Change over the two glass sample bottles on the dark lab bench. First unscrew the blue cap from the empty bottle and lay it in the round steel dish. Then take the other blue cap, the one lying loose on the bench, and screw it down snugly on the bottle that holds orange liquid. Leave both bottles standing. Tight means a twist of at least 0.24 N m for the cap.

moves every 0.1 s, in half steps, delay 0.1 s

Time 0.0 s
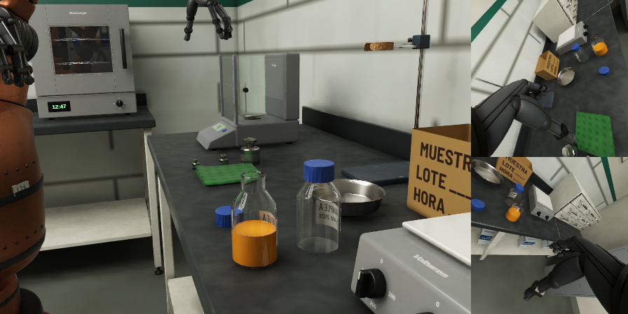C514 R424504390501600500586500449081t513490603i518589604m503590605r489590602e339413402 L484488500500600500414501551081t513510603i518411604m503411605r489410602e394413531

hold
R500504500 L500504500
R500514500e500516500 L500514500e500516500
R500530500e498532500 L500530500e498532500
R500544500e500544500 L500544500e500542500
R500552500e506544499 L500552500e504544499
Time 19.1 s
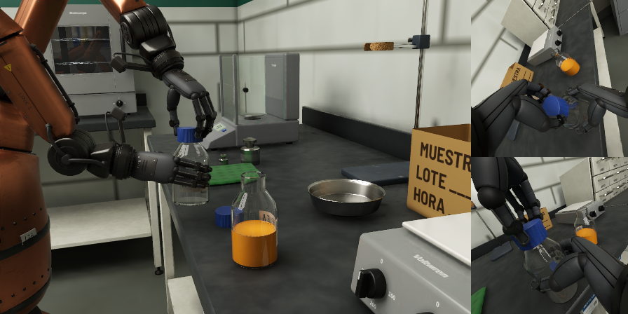C514 R479551444564534569574500432059t510505604i518575605m503577605r489579602e391474419 L477533442498600501412498547037t515485604i518436605m503434606r489441602e409445500

Rt506540491 L506496501499420496500t502464487i499522494
L508496501501408496500t501465487i498521494e458518399
L508496503501400496500t501466488i498520494m500515495
L508496503501396496500t501468489i498518495m500514495r500503499
L509498505503396496500t501468490
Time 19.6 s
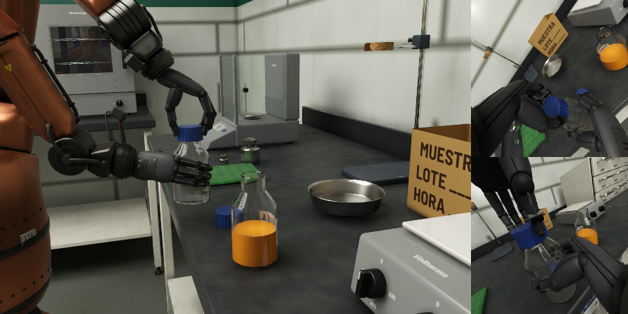C514 R479550444564534569574499433059t512505604i518575605m504577605r489579602e391474419 L478532442498600499405498469038t514486604i518437605m503435606r490441602e398447475

L507498505504396497500t501469491i499517496m501513496
L505500507504396497500
L505500509504396497500
L503500510504398499500
L501500510502398500500t501470491i499515496m500512496r501502500
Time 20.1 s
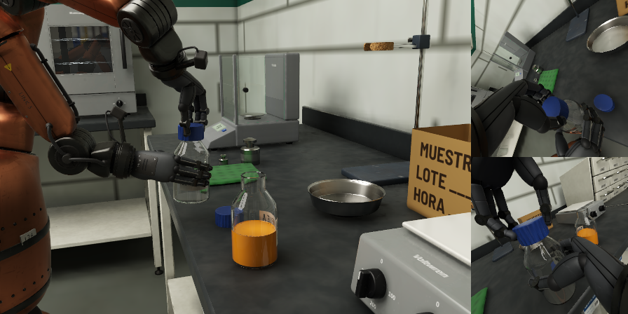C514 R479550444564534569574500432059t516505604i518575605m503576605r489578602e391474419 L480532442500600499469499405038t513487604i518437606m503435606r489441602e405465457

L501502508502428500500t501470492r501501500
L499502506502468502500t502471492i499514496
Rt499540491i500476498m501487498r500493500 Lr500502500
hold
L500498500500500500500t502469491i499515496
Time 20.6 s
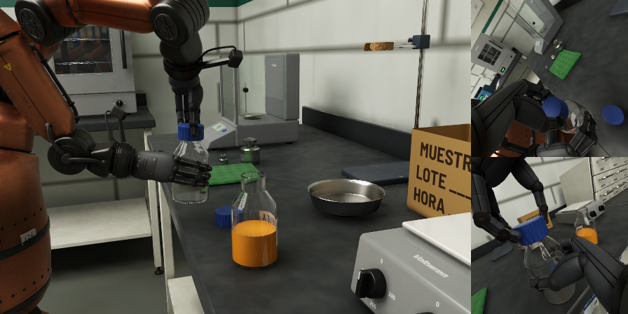C514 R479550444564534569574500432059t516505604i517575605m504576605r489578602e391474419 L480532442501600499511499401038t512487604i518437606m503435606r490441602e416479456

L500500500
Rt498540491r501493500
hold
hold
L501498506t502475494i499512497m501510497
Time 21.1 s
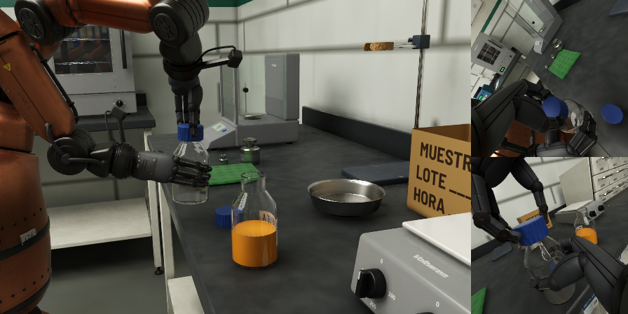C514 R479550444564534569574500432059t515505604i518575605m504576605r490578602e391474419 L480532442501600498511498401038t512486604i518437606m503435606r489441602e416479456

L501498508504502501500t501490499i500505499m500504499r500501500
Rt497540491 L501498506504506501500t500501500i500499500m500499500r500499500
L501498504502516502500t500503500i500497500m500497500r500497500
L498498500500550500500t500504500i500495500m500495500r500494500
L496500499500584500500t500510500i500488500m500489499r500485500
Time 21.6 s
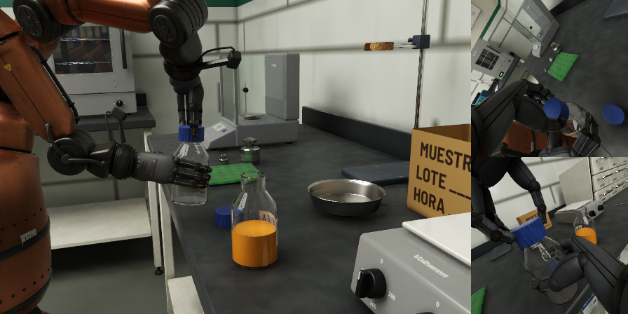C514 R479551444564534569573501432059t511505604i518575605m504576605r490579602e391474419 L481532443500600500501500400043t512490604i518435606m503433606r489439602e415477456

L494498499502602500500i500491500m501493499r501485500
Rt504540492 L496500499500606500500t500504500r500491500
L498500498500606500500m501500500
L496500499500606500500t500498500m500501500r500501500
L494500497500606500500
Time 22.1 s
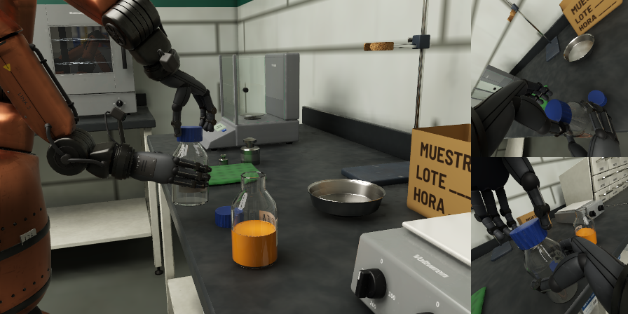C514 R479551444564534569574500432059t510505604i518575605m504577605r490579602e391474419 L480532443500600500420500441059t512497604i518425606m504425605r489425602e399456463

Rt505540491 L496500499498606500500i500501500
L496502501498604500500
L496502501498602500500
L498500500498590500500
L500496500498576500500
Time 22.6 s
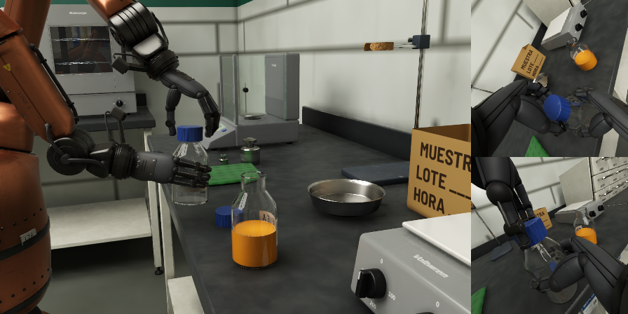C514 R479551444564534569574500432059t512505604i518575605m504577605r490579602e391474419 L478533442500600501405500532058t512496604i518426606m503426605r489425602e402444487

L500496500500568500500e555520595
L500496502500566500500e551528582
Rt505540491m500486498r500492500 L498500502498566502500
L498500502498566502500e553544565
L500500502498578502500
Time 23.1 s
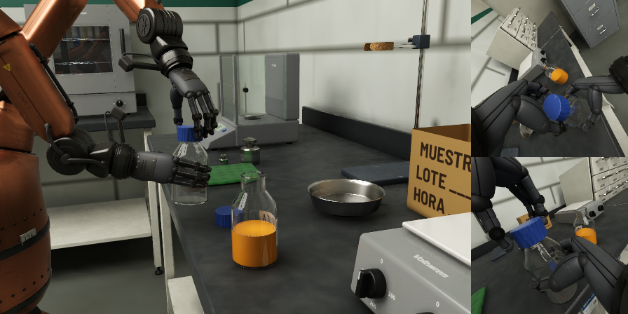C514 R479551444564534569574500432059t513505604i518575605m504576605r490579602e391474419 L478532443501600501443500582057t512496604i518426606m503426605r489425602e416450511

L498498500498594502500
L500498502498604502500
L500498502498606502500
L500500502500606502500
L498500502500604502500
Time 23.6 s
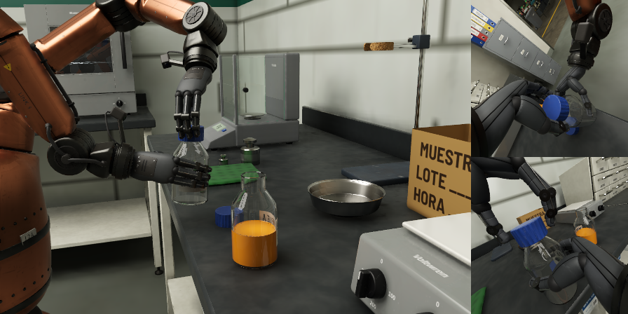C514 R479551444564534569573500432058t514505604i518575605m504576605r489578602e391474419 L478532443501600500528500596057t512496604i518426606m503426605r489425602e433469520

L498500502500574502500
L498500500500534500500
hold
L498500500
Rt502540491m500487498 Lt500498500i500501500m500502500r500502500
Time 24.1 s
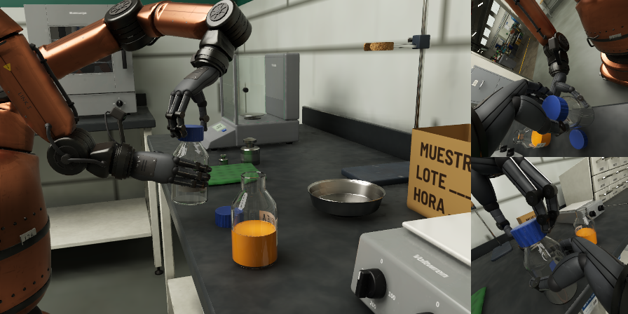C514 R479551444564534569574500432058t514505604i518575605m504576605r489578602e391474419 L478532444500600499566500575057t512496604i518426606m503426605r489425602e440481510

Lt500488500i500511500m500512500r500512500
hold
L498498500500498500500t500499500i500499500m500501500r500505500
Lt501490499i500502499m500501499r500501500
L500500502500496500500t502474494i499511498m500506498
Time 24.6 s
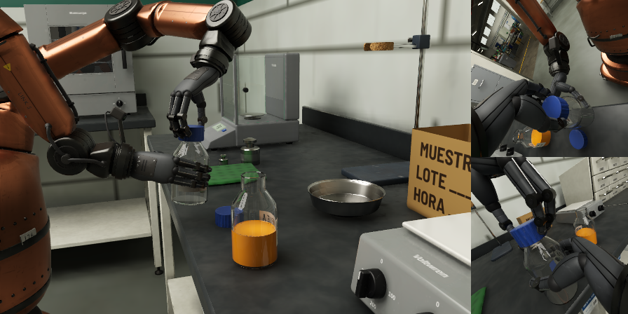C514 R479551444564534569574500432058t514505604i518575605m503576605r489578602e391474419 L478532443500600500565500576045t512489605i518432606m503432606r489435602e440481510

L500500500500490500500t504462487i499521496m500511497
L498498500500460500500i499520496m500512497
L498498498500424500500t504464486i499525494m501518496r500505500
Rt501540491r501492500 L498496498500402500500
L498498498500394500500t503467488i499524494
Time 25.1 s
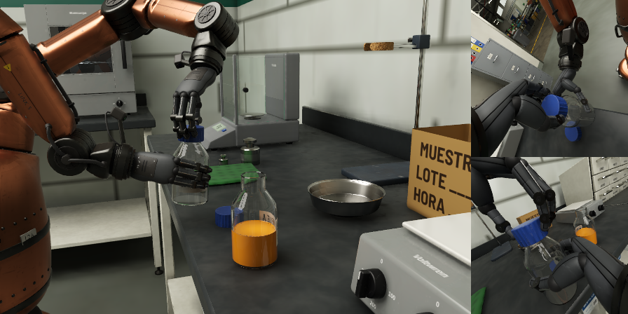C514 R479551444563534569574501432058t514505604i517575605m503576605r489578602e391474419 L478532443500600500532500595038t513484604i518433605m503432605r489437602e437474517

L500498498500394498500t502470490i499519496m500513497r500505499
L499500496502398498500t501475493i499515497m500511497r500504499
L502498498500408498500t500482496i499511498m500509498r500503499
L502496498498420498500t500485497i499509499m501508499r500502499
L502498500498430498500t500486497i500508499m501508498r501501500
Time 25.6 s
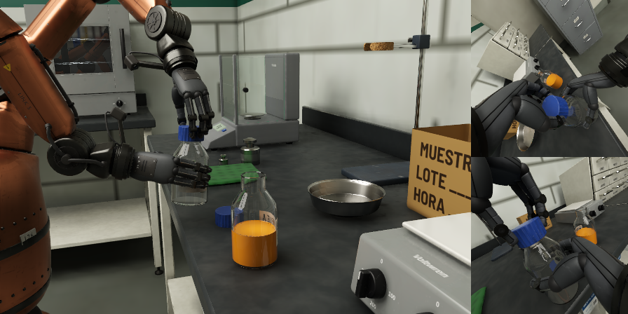C514 R479551444563534569574500432058t512505604i518575605m503576605r490579602e391474419 L478532443499600501445499584039t513486604i518434605m503433606r489439602e420453515

L504498499500432498500e447466424
L504498499500432498500t501479495i499511498m500510497
L504498499500432498500t503472493i499515497m500512497r500503499
L504498499502428498500t504468490i499517496m500513496r500504499
L504498499502412498500e447506390
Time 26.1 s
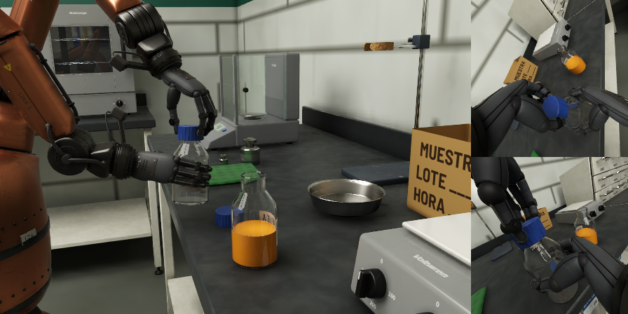C514 R479551444563534569574500432059t511505604i518575605m503577605r490579602e391474419 L478532442499600500407499536039t512486604i518436605m503434606r490439602e406444495

L506496501502398498500t504469491
Rt505540491m500486498 L506496501501394496500t503471492i499515497m500512497
L506496501503392496500t503473493i499514497m500511497
L504498503504392497500t502476494i499512498m500510497r500502499
L504500503504392497500t502479495i499510498m501509497r500501500
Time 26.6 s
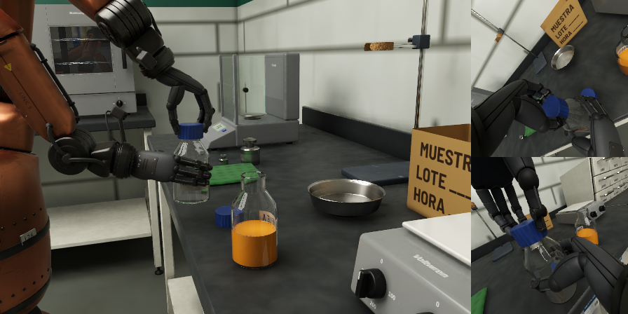C514 R479550444564534569574500433059t513505604i518575605m504576605r490579602e391474419 L479531442499600499415499447039t512486604i519436605m503434606r489440602e397450468

L503500504504392497500t501481496i499508498m501508497
L501500504504394499500t501482497
L499500504502394500500
L499500504502406502500t502479496i499509499
L496496501502444502500t502475494i499511498m500509498
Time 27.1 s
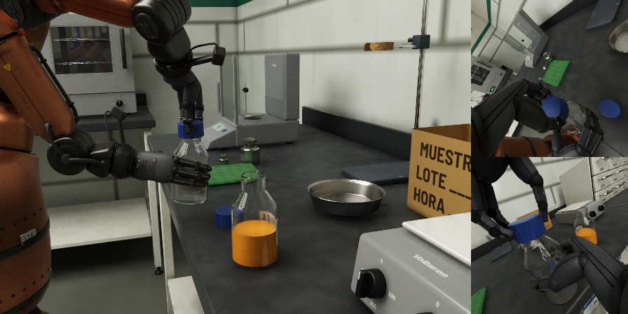C514 R479551444564534569574500432058t514504604i518575605m503576605r490578602e391474419 L479531442501600499495499400039t512487604i518436605m503434605r489440602e409471455

L496492501t502472493i499513498m500511498
Li499514497m501511497
Lt501474493r500502499
Lt501476494i499513498m501511497
Lt501477494i499512498
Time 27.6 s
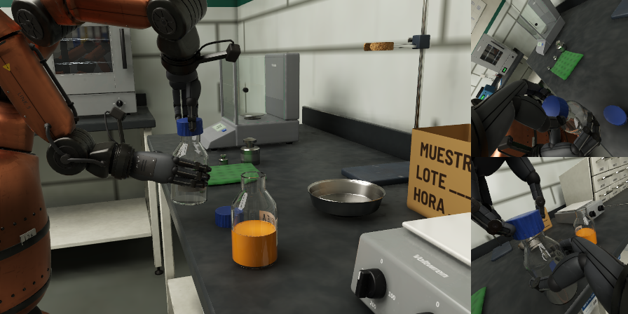C514 R479551444564534569574500432058t514504604i518575605m503576605r490578602e391474419 L479530442501600500511500401039t513486604i518435605m503434606r489440602e415479455

L498494500i499511498m500510497
L498476500t500478495r501501500
L502456502500502500500t500479495
L515444504500508500500
Rt501540491m501487498r500492500 L529448504502518498500
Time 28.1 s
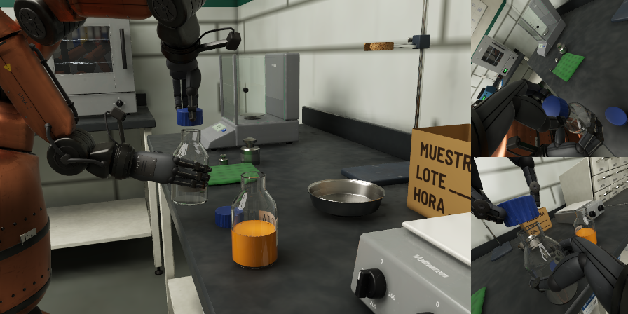C514 R479551444564534569574500432058t514504604i518575605m503576605r490578602e391474419 L480523442500600500510500400039t513486604i518435605m503434605r490440602e416478456

L547466506505534493500m501509498
L562482508507548491500
L572490508507554489500
L574494510507554489500
L574500510507554489500
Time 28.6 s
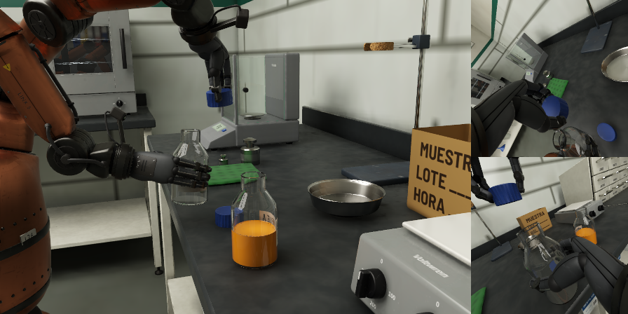C514 R479551444564534569574500432058t513504604i518575605m504576605r490578602e391474419 L495517444508600503473505404039t513486604i518435605m503434606r490440602e418479459

L576506510507554489500
L576514508505554489500
L576522510505554489500
L574532510506554487500
L574542510506556487500
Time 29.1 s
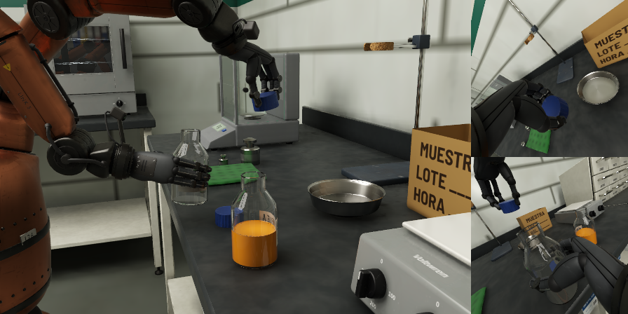C514 R479551444564534569574500432058t513504604i518575605m504576605r490578602e391474419 L516520447519598503431515429039t513486604i518435605m503434606r490440602e419475462

L574550510505556489500
L576558512505554489500
L576566510505554489500
L574570510505554489500
L570574509505556489500
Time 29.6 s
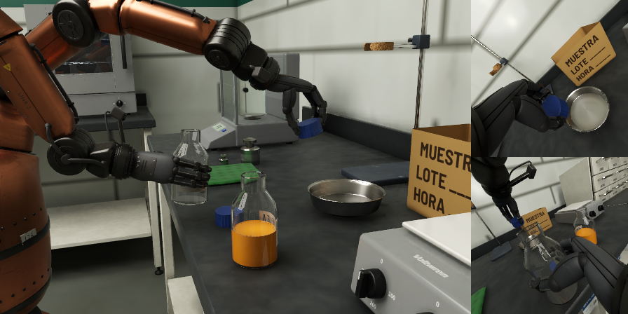C514 R479551444564534569574500432058t513504604i518575605m504576605r490578602e391474419 L536535449528596497408526472039t513486604i518435605m503434606r490440602e427480469

L564576508505550489500
L547576508503536492500
L531570506501520494500t499479495r500501500
L514554502499510496500
L506536499
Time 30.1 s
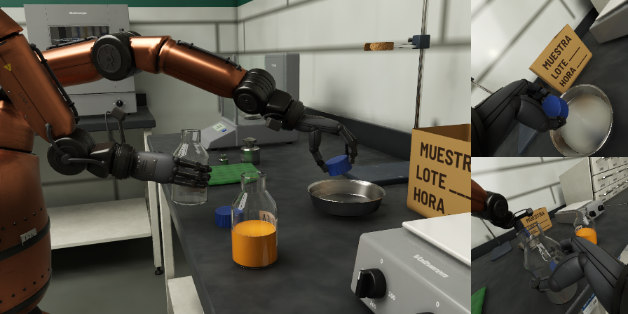C514 R479551444564534569574500432058t513504604i518575605m504576605r490578602e391474419 L550554451532594491406533503039t512486604i518435605m503433606r490439602e440498481

L502516500
L498506500
hold
hold
hold
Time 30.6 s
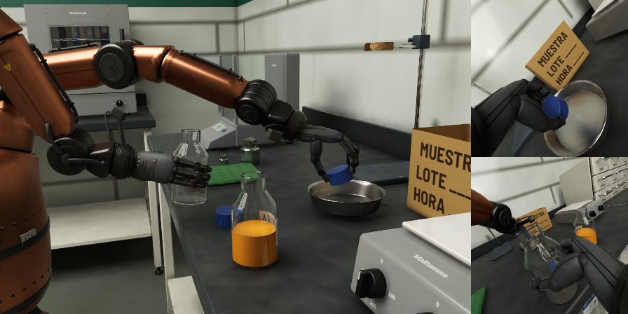C514 R479551444564534569574500432058t513504604i518575605m504576605r490578602e391474419 L550558451533594490406533504039t512486604i518435605m503433606r490439602e441502482

L498508498
L497518494
L495528491
L495532491
L495528493
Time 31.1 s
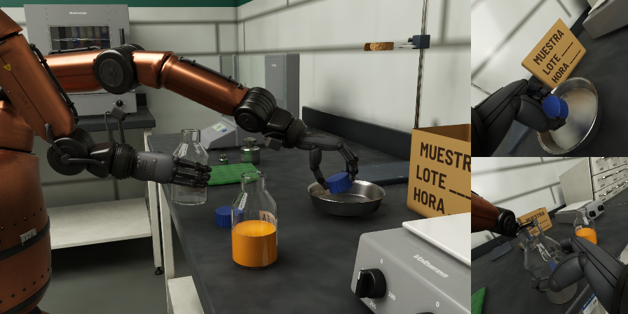C514 R479551444564534569574500432058t513504604i518575605m504576605r490578602e391474419 L549563450533594490406533504039t512486604i518435605m503433606r490439602e441505481

L496522497
L498514498
L500508500
hold
Lt501478495m501510497
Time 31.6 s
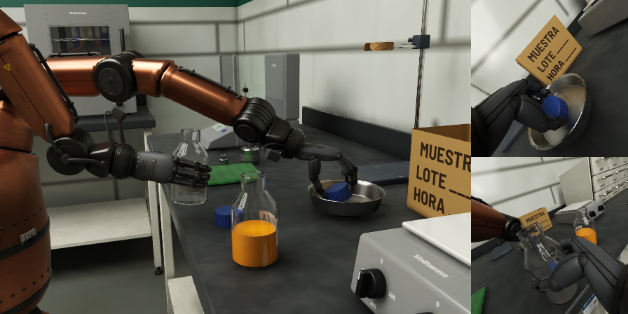C514 R479551444564534569574500432058t513504604i518575605m504576605r490578602e391474419 L549567449533594490406534504039t512486604i518435605m503433606r490439602e441509480

hold
Lt502477494i499512498m501511497r500502499
Lt501482496i499509498m501508498
Lt500494500i500503500m500503500r500501500
Lt500501500i500499500m500499500r500499501
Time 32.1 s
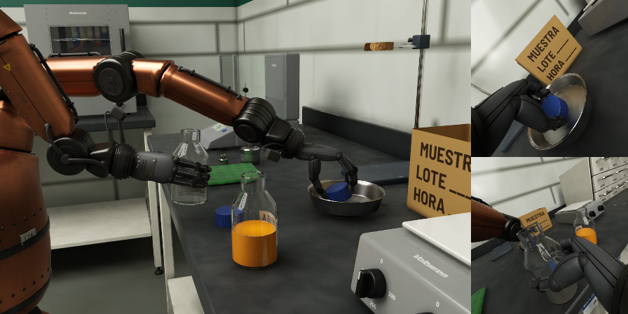C514 R479551444564534569574500432058t513504604i518575605m504576605r490578602e391474419 L549567449533594490406533504039t512486604i518435605m504433605r489439602e441509480

Lt499503500i500497500m500497500r500496501
Lt500505500i500495500m500495500r500494500
Lt500513500i500488500m500488500r500485500
Lt500510500i500490500m500492500
Lt501506500i499495500m500496500
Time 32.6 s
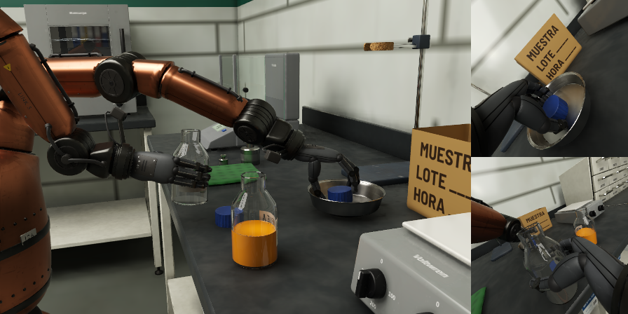C514 R479551444564534569574500432058t513504604i518575605m504576605r490578602e391474419 L549567449533594490406533504058t512495605i518425606m503424606r489429603e441509480

Lr500497499
hold
L498498500
hold
L498494500
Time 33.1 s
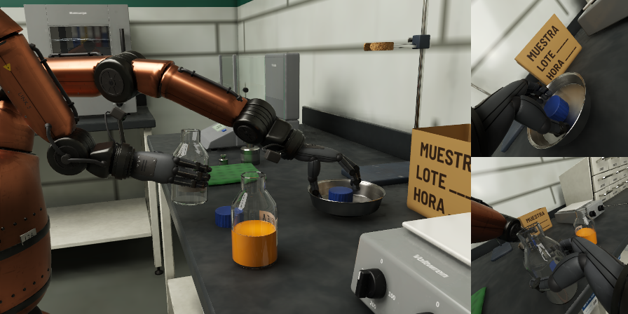C514 R479551444564534569574500432058t513504604i518575605m504576605r490578602e391474419 L549567449533594490406533504063t513498605i517423605m503423606r489423602e441509480

L496476501
L492454501500504500500
L486432502500506500500
L478422503500510502500
L460426503502528502500
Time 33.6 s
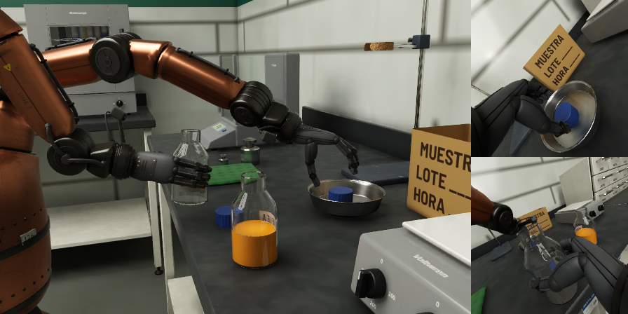C514 R479551444564534569574500432058t513504604i518575605m504576605r490578602e391474419 L547556449533594489406533507063t513498605i517423605m503423606r489423602e440499480

L441436500504548501500
L431442495506556501500
L428442492506556499500
L428442492504556499500e499476625
L428444492504558501500e497496613
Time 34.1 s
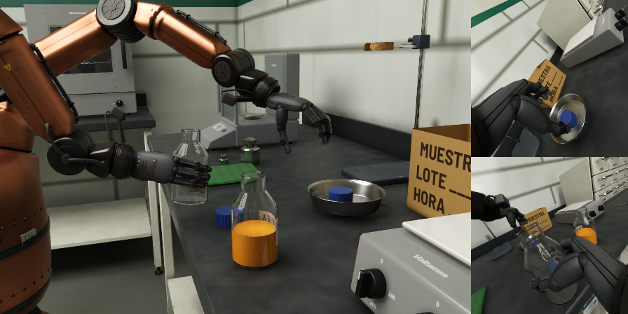C514 R479551444564534569574500432059t513504604i518575605m504576605r490578602e391474419 L531540448526595481418532547063t513498605i517423605m503423606r489423602e438477503

L428446493504560501500
L428450493504562501500
L427456496504562501500
L425462496504562501500
L423468496504564501500
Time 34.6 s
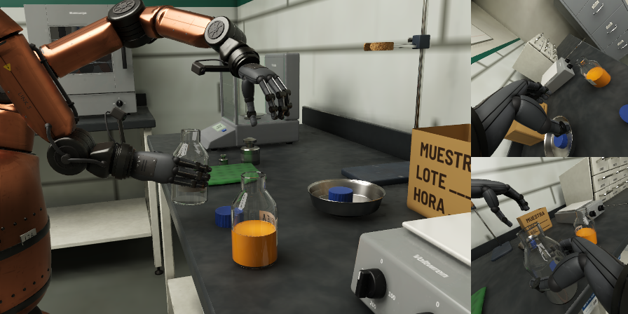C514 R479551444564534569574500432058t513504604i518575605m504576605r490578602e391474419 L511527446514596475455529585063t513498605i517423605m503423606r489423602e437478527

L425474496504564501500
L427480496504562501500
L429484495506562503500
L429488495506562503500
L429492495506562503500
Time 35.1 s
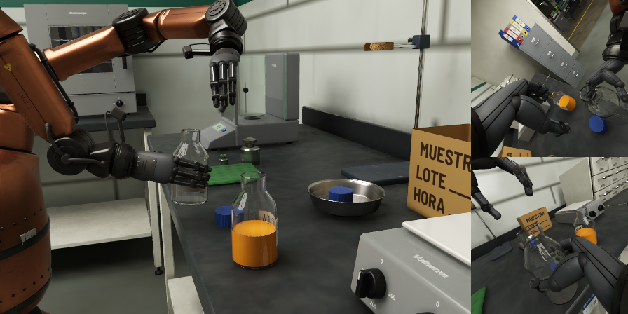C514 R479551444564534569574500432059t513504604i518575605m504576605r490578602e391474419 L491521444499597476509524597063t513498605i517423605m503423606r489423602e438483529

L437496494504554501500
L451500497502538502500
L467502498502522502500
L486502500502510502500
hold
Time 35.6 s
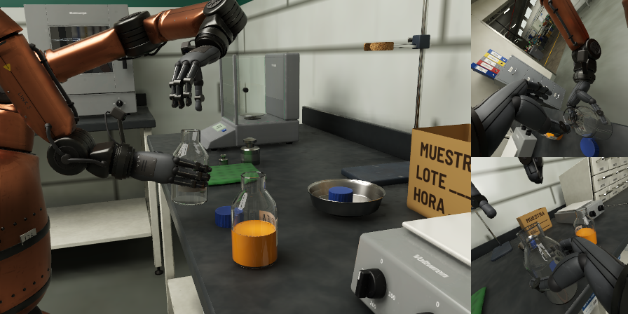C514 R479551444564534569574500432059t513504604i518575605m504576605r490578602e391474419 L478520443491598481543521588063t513498605i517423605m503423606r489423602e440485525

hold
hold
L498518500496500501500
L498538500492500503500
L498552500
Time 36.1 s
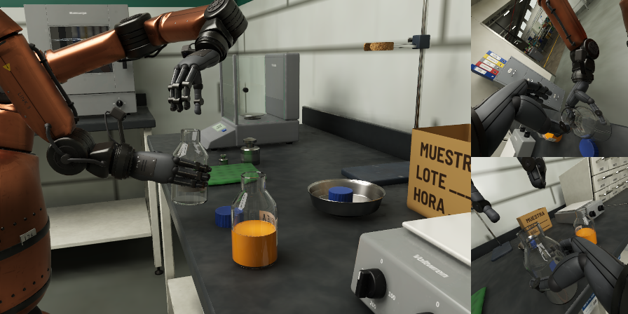C514 R479551444564534569574500432058t513504604i518575605m504576605r490578602e391474419 L477523443490597480543523587063t513498605i517423605m503423606r489423602e441486525

L498554500496500503500
L498544500
L498530500498500500500
L498514500
hold
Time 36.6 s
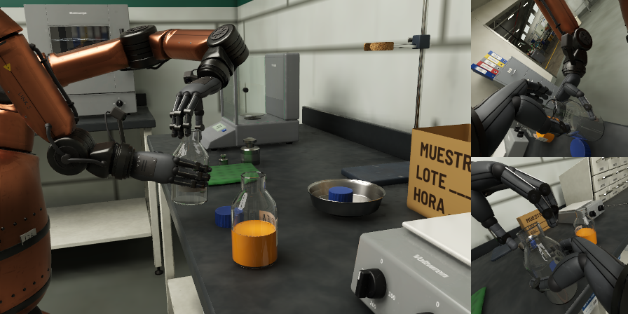C514 R479551444564534569574500432058t513504604i518575605m504576605r490578602e391474419 L477534443488597477543526587063t513498605i517423605m503423606r489423602e442493527

hold
Lt500495500i500505500m500505500r500507500
Lt500489500i500511500m500511500r500513500
Lt500489500i500511500m500512500r500512500
Lt500489500i500511500m500512500r500512500
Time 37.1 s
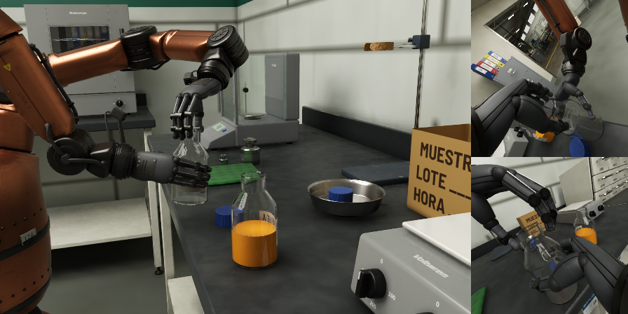C514 R479551444564534569574500432059t513504604i518575605m504576605r490578602e391474419 L477534443489597477543526587049t513492605i517430606m503430606r489432602e442493527

Lt500490500i500512500m500512499
Lt500490500i500506500m500506499
Lt500501500i500503500m500502500r500505500
Lt501486497i500507498m500505498
Lt502471490i500516495m500510496r500504500
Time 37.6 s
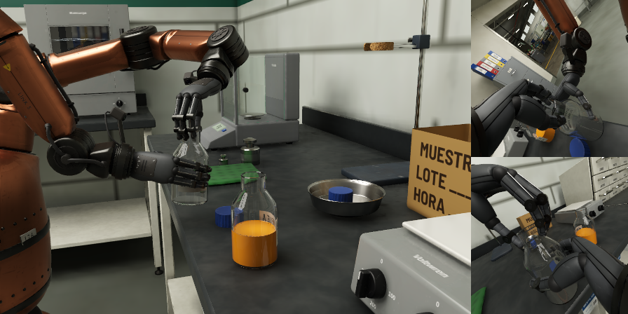C514 R479551444564534569574500432058t513504604i518575605m504576605r490578602e391474419 L477534443489597477543526587033t513486605i517440606m503439606r489443602e442493527

Lt504460483i500521492m501513495
Lt503465486i499519493m501512496
Lt501472490i499516495m501513496r500504500
Lt500474491
Lt500476492i499515496m500512497
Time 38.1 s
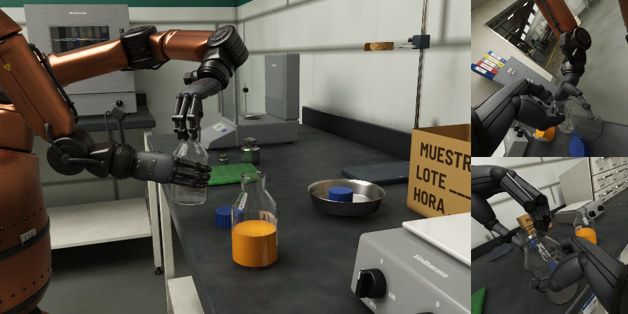C514 R479551444564534569573500432058t513505604i518575605m504576605r489578602e391474419 L477534443489597477543526587029t514482604i518442605m504439605r489446602e442493527

Lt500478493i499513496m500511497r501502500
Rt500531495i500482499m500490499r501494500 Lt499480495i499510498m500510498r501501500
Rt500511500i500494500m500497500r500498500 Lt499482496i499509498m501509498
Rt500499500i500501500m500501500r500501500 Lt499483496m501508498
Rt500497500i500503500m500503500r500503500 Lt499484497i500508498
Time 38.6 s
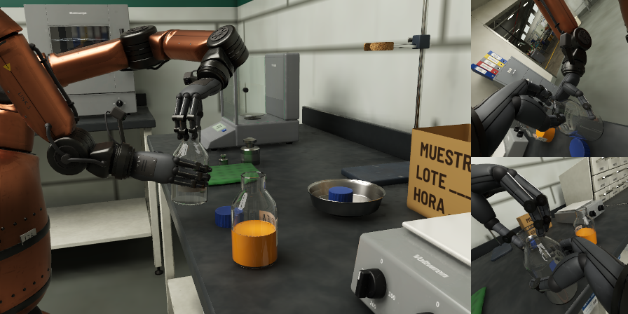C514 R479551444564534569574501432060t513503604i518576605m503577605r490579602e391474419 L477534443489597477543526587030t514484605i518443605m503440606r490447603e442493527

Rt500496500i500504501m500505500r500505500 Lt499483496r500503499
Rt500485498i500511499m500513500r500511500 Lt499480495i500509497m500508497
Ri500511498m500511500r500509500 Lt499479494
Rt500491499m500507500 Lt500478494i499509497
Rt500499500i500502500m500501500 Lt500477493i499510497m500509497
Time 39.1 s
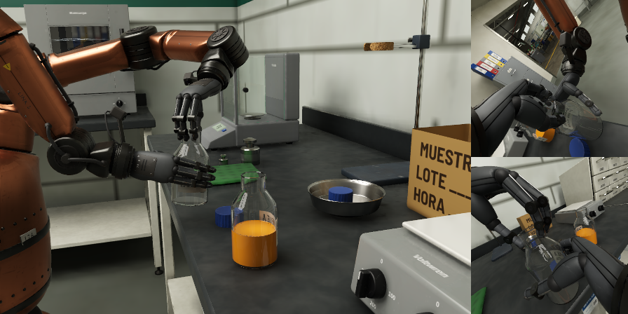C514 R479550444564534569574500432081t513489603i518589604m503589605r489590602e391473419 L477535443489597477543526587029t513484605i518444605m503440606r489447603e442493527

Lt500476493i499511497
Lm501510497
Lt500476493m501510497
R498498500 Lr501503499
L500498500
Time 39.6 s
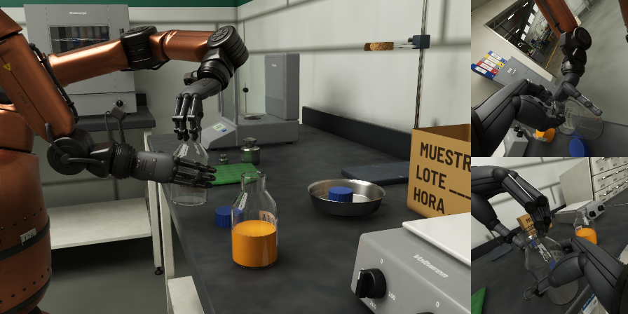C514 R479551444564534569574500432081t513489603i518589604m503590605r489590602e391474419 L477535443488597477543526587029t513483604i518443605m504440606r489447603e442493527

hold
Lt500477494i499510497
R496498497 L500496500
R483490482
R467482464
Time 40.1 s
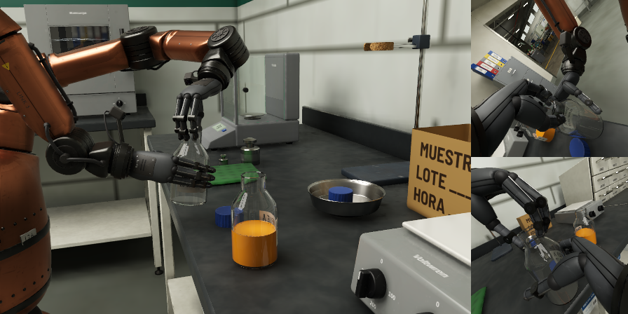C514 R478550443563534569574500432081t513489603i518589604m503590605r489590602e391473419 L478534443488597477543526587029t513484605i518443605m504440606r490447603e442493527

R451472448 Lt500478494m500509497
R443470437 L502496498500498500500
R452472426500504500500e460468457 L516490496500486500500t500479494i500509497
R471482417500508500500e469480464 L533482491502472500500i500509498
R507500416500516500500e493506477 L549482487502456500500
